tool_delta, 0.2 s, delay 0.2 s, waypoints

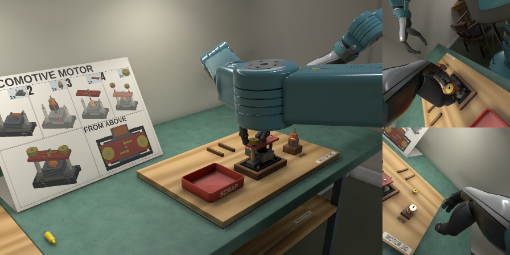R 356 301 1032, 0 100 0, -69 0 73, 41, tips 15 19 124, 24 75 125, 7 75 125. L 158 356 860, 0 100 0, -82 0 -58, 34, tips 15 -22 124, 24 -71 125, 6 -71 125. Base. Camera 472, 0 36 93, 100 -1 0

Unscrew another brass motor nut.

R499500500500500501499t500500500i500500500m500500500 L501498502500501557488t500494500i500508500m500506500 B500500500
